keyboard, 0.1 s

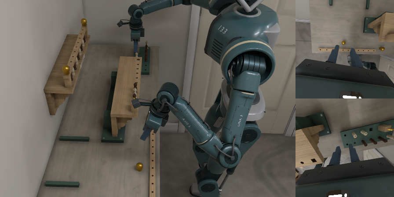R -47 933 1529, 0 100 0, 2 0 100, 26. L 6 870 841, -35 94 6, 20 1 98, 36. Base. Camera 1094, 1 64 77, 100 -2 0

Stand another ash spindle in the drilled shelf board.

R> f12 w13
